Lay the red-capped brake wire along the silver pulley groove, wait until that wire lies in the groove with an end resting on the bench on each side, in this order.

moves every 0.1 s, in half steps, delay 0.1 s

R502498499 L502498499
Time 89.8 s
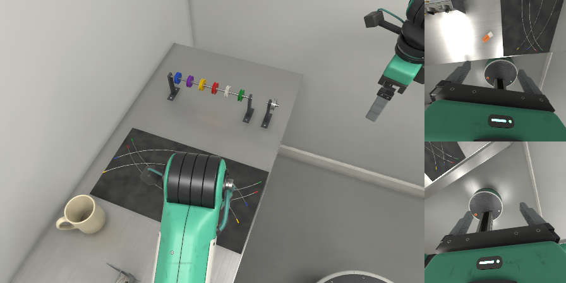C557 R581634359500600500564500577110e655620397 L486651295500600501563500578110e478636211

B504503503
B513512512
B524523523
R487500492 B533532532
B537536536
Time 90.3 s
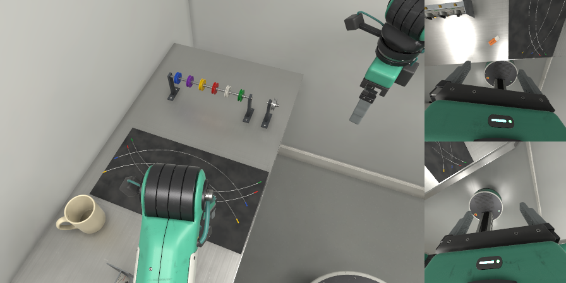C557 R567634356499600500560501580110e642620398 L475650288499600500559500581110e472636206

B536535534
B531529529
B521519520
hold
hold
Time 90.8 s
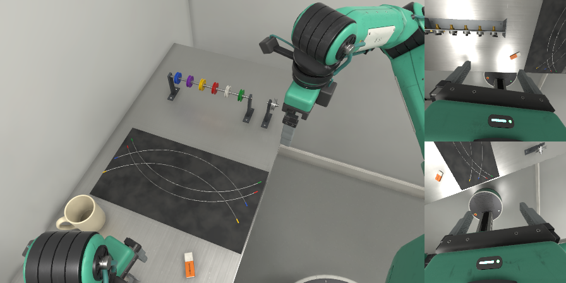C557 R533634345501600500551499586110e602620395 L448651269500600501551499586110e454636186

hold
hold
hold
hold
hold
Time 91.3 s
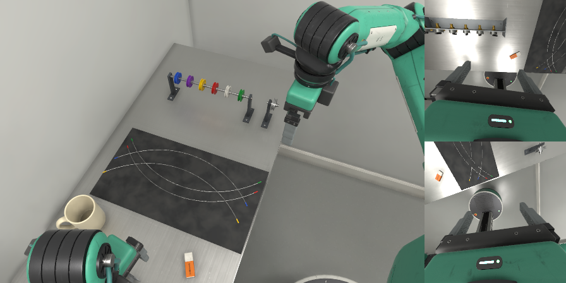C557 R534634346500600500552500586110e601620395 L449651269500600500550500586110e454636185

hold
R485512497500500500460e495490496
R460530498500500500460e492476491
R435546498500498500460e482466485 L499500498
R421554499500498500460e466476485
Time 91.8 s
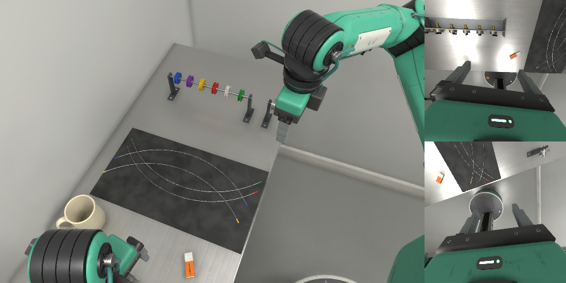C557 R529638346501600500551500586070e601618394 L450650270500600500551500586110e454636186

R416558497501498502460e445498488
R413562496499498503465e434514489
R413564496
R414564498
R411562497
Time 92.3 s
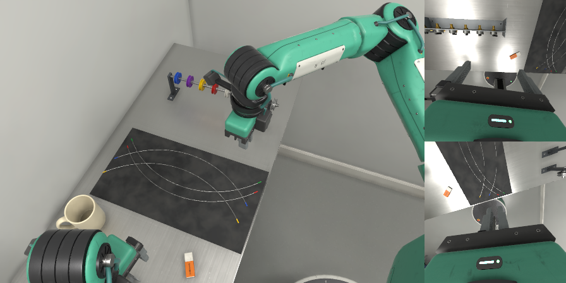C557 R506655346501600500550500587012e587617391 L450651270500600500551500586110e454636186

R411562497501498502500
R411562497e428526474
R413562496e429528471
R414564498499498503500e429530469
R416564497
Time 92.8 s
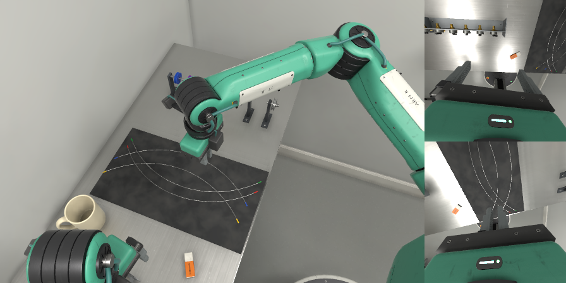C557 R482672346501600500549500587012e568623385 L450651270500600500551500586110e454636186

R423562498
R433560499
R445554501501498502500
R455552498
R460552498e464546477
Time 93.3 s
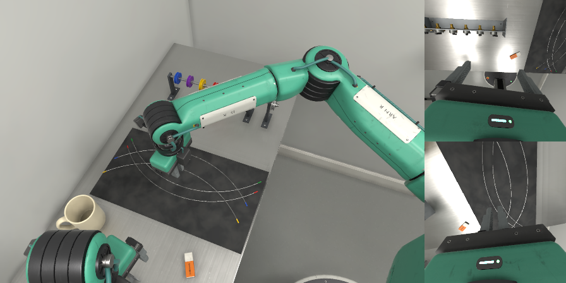C557 R464688346501600500547500588012e553632377 L450651270500600500551500586110e454636186

R464556497e467548478
R468558500e468540477
R470556501
R477548499
R483540498
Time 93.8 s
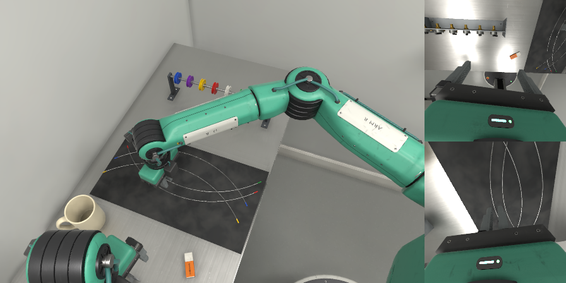C557 R454704346500600500547500588012e545642371 L450651269500600501551500586110e454636185

R491522500
hold
hold
hold
hold
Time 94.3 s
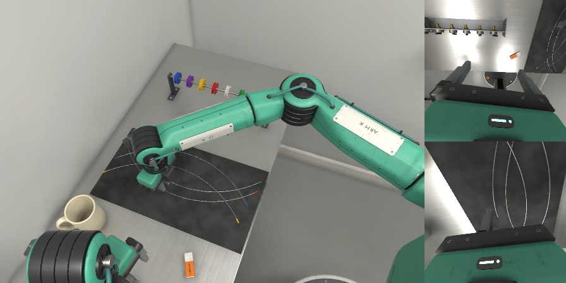C557 R452708346500600500547500588012e543645369 L450651269500600501551500586110e454636185

hold
R503496498
hold
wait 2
R503500501
R503504501
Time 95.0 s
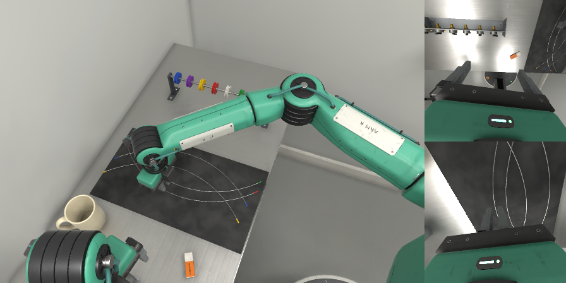C557 R452708346500600500547500588012e543645369 L450651269500600501551500586110e454636185

R502508499498502501500
R502510499
R502510499
R502510499
R502510499
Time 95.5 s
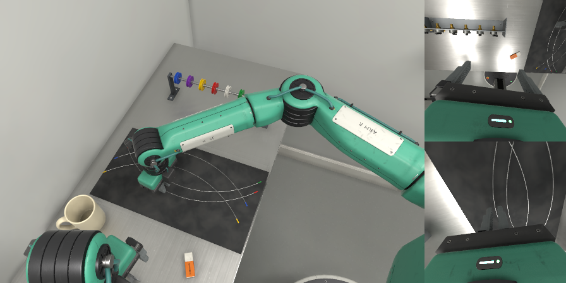C557 R452711346500600500548501588012e543646369 L450651269500600501551500586110e454636185

R500510500
R500510500
R502510499
R502510499
R502508499
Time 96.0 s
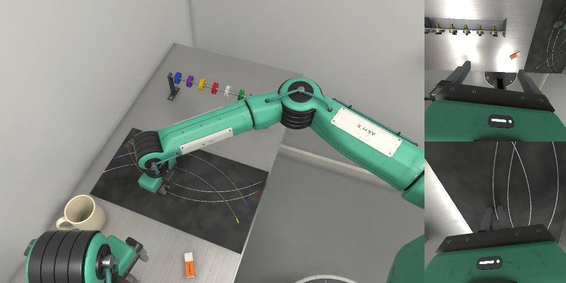C557 R452714346500600500548500588012e542648369 L450651269500600501551500586110e454636185

R502508499
R503510501
R503510501
R503510501
R502498499
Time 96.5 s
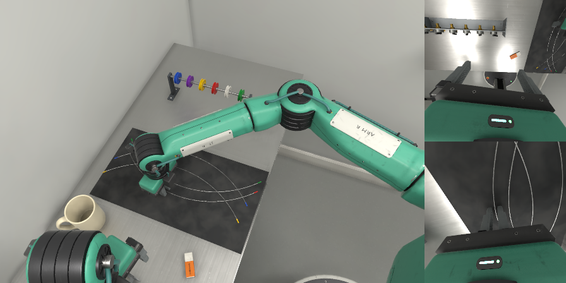C557 R452716346500600500548501588012e542649369 L450650269500600501551500586110e454636185

hold
hold
hold
hold
hold
hold
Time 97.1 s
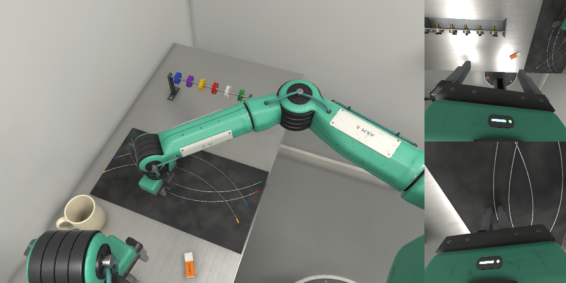C557 R452716346500600500548500588012e542649368 L450651269500600501551500586110e454636185

R503500501500500500497
hold
R503500498500500500497
hold
R501496497500500500497
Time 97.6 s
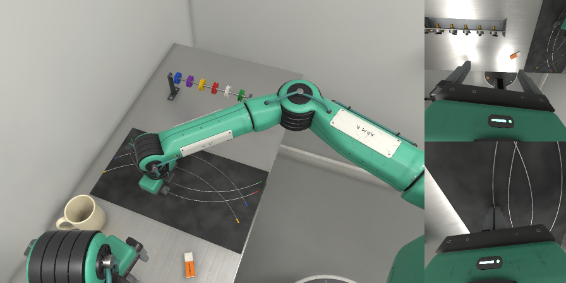C557 R452716346500600500548500588002e542649369 L450651270500600501551500586110e454636185

R497484486
R490468474
R485444465
R485424465
R490414478
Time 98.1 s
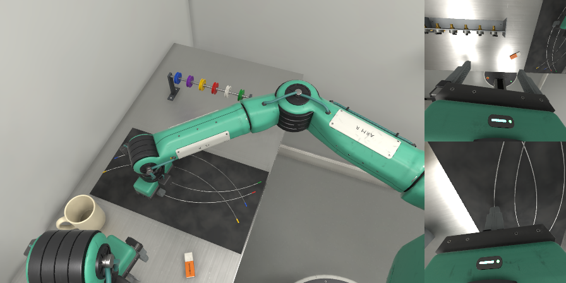C557 R449710341500600500548500588000e539646366 L450651269500600501551500586110e454636185

R498410492
R502410499
R503408501
R503408501
R504408500
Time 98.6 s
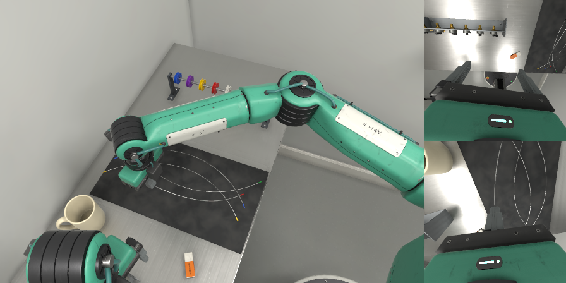C557 R447686338500600500548500588000e538635362 L450651269500600501551500586110e454636185

R504412500
R503420501
R503436501
R502454499
R503476501
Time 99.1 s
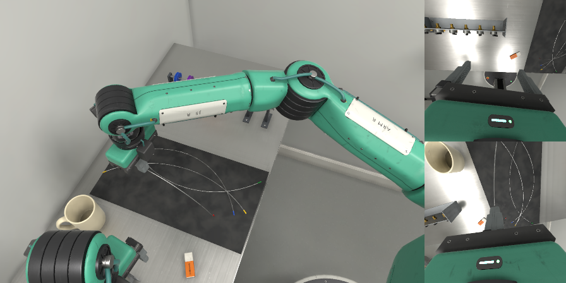C557 R448665338500600500548501588000e538625359 L450651269500600501551500586110e454636185

hold
hold
hold
hold
R504498500
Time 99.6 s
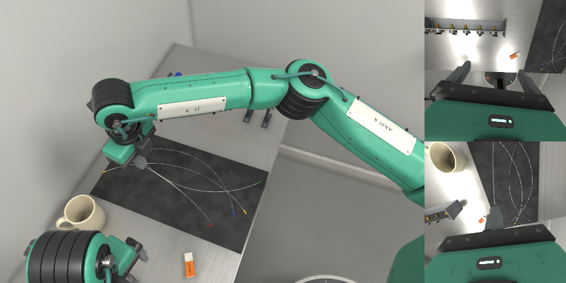C557 R447662338500600500548500588000e538623358 L450651269500600501551500586110e454636185

hold
R505498502
hold
hold
hold
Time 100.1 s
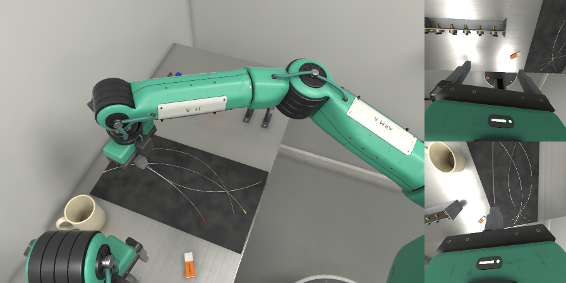C557 R448662338500600500548500588000e538623358 L450651269500600501551500586110e454636185

hold
hold
hold
hold
hold
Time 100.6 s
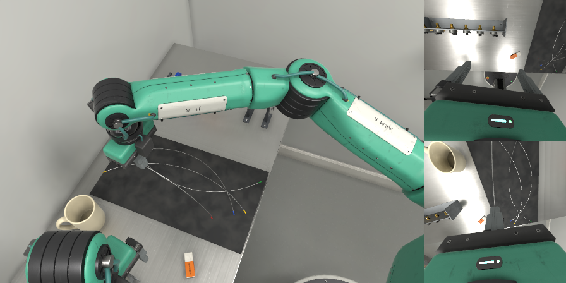C557 R448662338500600500548500588000e538623358 L450651269500600501551500586110e454636185

hold
hold
hold
hold
hold
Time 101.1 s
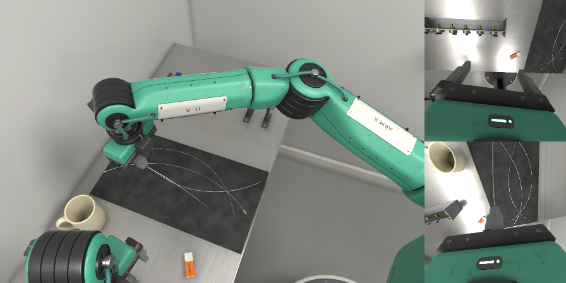C557 R448662338500600500548500588000e538623358 L450651269500600501551500586110e454636185

hold
hold
hold
hold
hold
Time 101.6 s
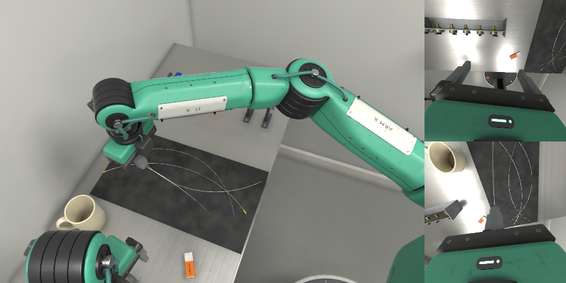C557 R448662338500600500548500588000e538623358 L450651269500600501551500586110e454636185

hold
hold
hold
hold
hold
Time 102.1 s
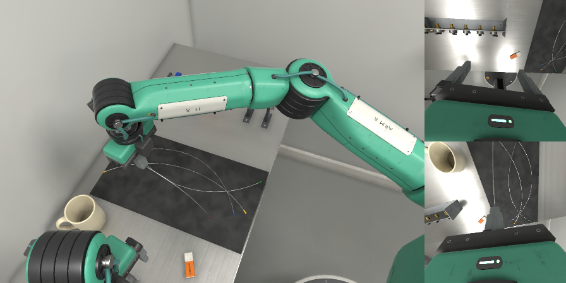C557 R448662338500600500548500588000e538623358 L450651269500600501551500586110e454636185

hold
hold
hold
hold
hold
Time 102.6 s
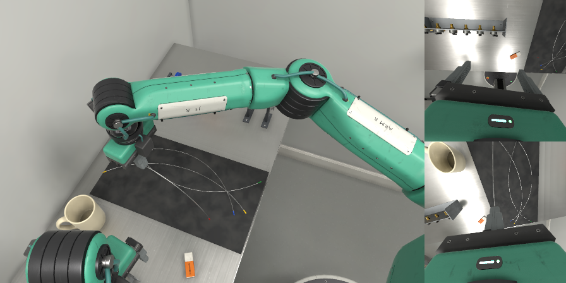C557 R448662338500600500548500588000e538623358 L450651269500600501551500586110e454636185

hold
hold
hold
hold
hold
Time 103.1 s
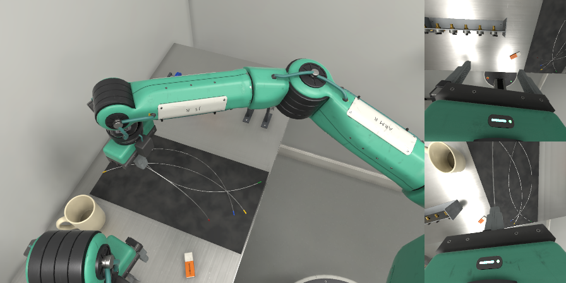C557 R448662338500600500548500588000e538623358 L450651269500600501551500586110e454636185

hold
hold
hold
hold
hold
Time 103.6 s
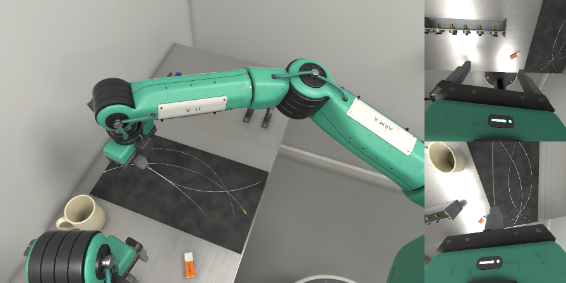C557 R448662338500600500548500588000e538623358 L450651269500600501551500586110e454636185

hold
hold
hold
hold
hold
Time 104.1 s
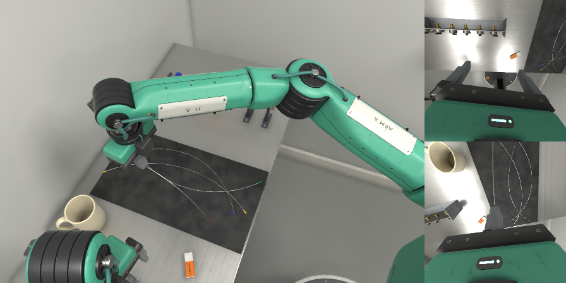C557 R448662338500600500548500588000e538623358 L450651269500600501551500586110e454636185

hold
hold
hold
R516492507500508500500
R528486516500516500500
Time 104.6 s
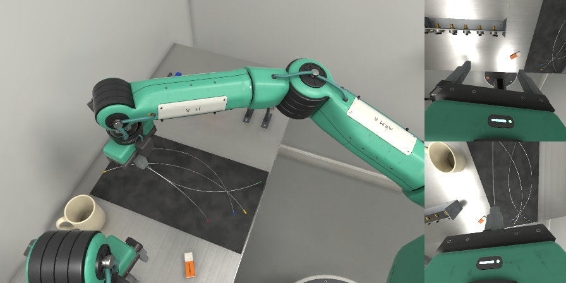C557 R448662338500600500548500588000e538623358 L450651269500600501551500586110e454636185

R542478529500524500500
R552474535500532500500
R558472538500534500500e542482541
R559472540499536498500e548482540
R562472541499536498500
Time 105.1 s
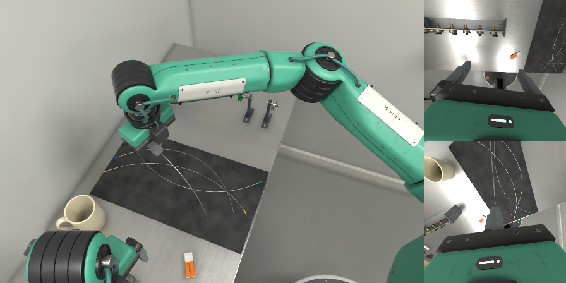C557 R460656347499600500570500572000e551619370 L450651270500600501551500586110e454636185

R566474543502536499500
R567478545502536499500
R568480547499536498500
R566484543499536498500
R563488542500536500500
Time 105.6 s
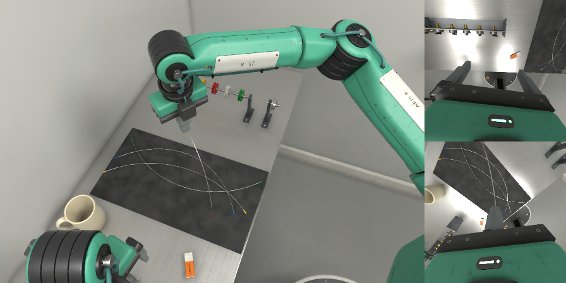C557 R475651357500600500588500547000e563617379 L450651270500600501551500586110e454636185

R562492541500534500500
R567494545500534500500
R571496547500536500500e563502531
R572498549499536498500e566502527
R573498548499536498500
